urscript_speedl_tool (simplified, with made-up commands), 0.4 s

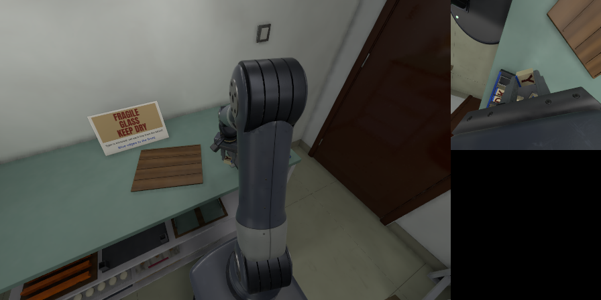R 14 578 493, -1 100 0, -93 -1 36, 34. Base. Head -26 47. Camera 1522, 0 73 69, 100 0 0

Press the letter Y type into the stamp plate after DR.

speedl(in_tool([-0.058, -0.131, 0.019, 0.01, -0.01, 1.31]), a=5)
rq_move(199)
set_base([0.000, 0.000, 0.000])
set_head([0.00, 0.00])
